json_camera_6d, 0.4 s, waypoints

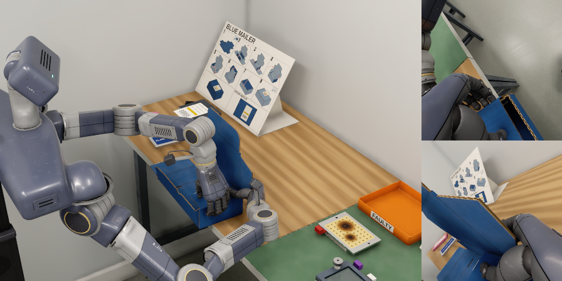R 67 136 1912, -73 -14 67, 66 -40 64, 28, tips 15 31 124, 21 79 125, 4 69 125, -13 82 121, -27 70 109. L -17 181 1868, -13 55 83, -48 -76 43, 45, tips 15 -19 124, 21 -78 125, 4 -78 125, -13 -81 122, -28 -83 109. Base. Camera 1221, 0 -85 -53
{"right": {"position": [0.067, 0.136, 1.912], "rotation": [-0.181, -0.906, -0.382, 0.660, -0.400, 0.636], "gripper": 0.028, "thumb": [0.015, 0.031, 0.124], "index": [0.021, 0.079, 0.125], "middle": [0.004, 0.069, 0.125], "ring": [-0.013, 0.082, 0.121], "little": [-0.027, 0.070, 0.109]}, "left": {"position": [-0.017, 0.181, 1.868], "rotation": [-0.869, 0.340, -0.359, -0.478, -0.765, 0.432], "gripper": 0.045, "thumb": [0.015, -0.019, 0.124], "index": [0.021, -0.078, 0.125], "middle": [0.004, -0.078, 0.125], "ring": [-0.013, -0.081, 0.122], "little": [-0.028, -0.083, 0.109]}, "base": [0.000, 0.000, 0.000]}

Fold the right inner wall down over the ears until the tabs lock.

{"right": {"position": [0.067, 0.137, 1.912], "rotation": [-0.180, -0.906, -0.382, 0.659, -0.399, 0.637], "gripper": 0.047, "thumb": [0.015, 0.016, 0.124], "index": [0.021, 0.078, 0.125], "middle": [0.004, 0.078, 0.125], "ring": [-0.013, 0.078, 0.121], "little": [-0.027, 0.080, 0.109]}, "left": {"position": [-0.017, 0.186, 1.874], "rotation": [-0.872, 0.333, -0.358, -0.487, -0.654, 0.579], "gripper": 0.055, "thumb": [0.015, -0.011, 0.125], "index": [0.021, -0.081, 0.126], "middle": [0.004, -0.081, 0.125], "ring": [-0.013, -0.081, 0.122], "little": [-0.028, -0.083, 0.109]}, "base": [0.000, 0.000, 0.000]}
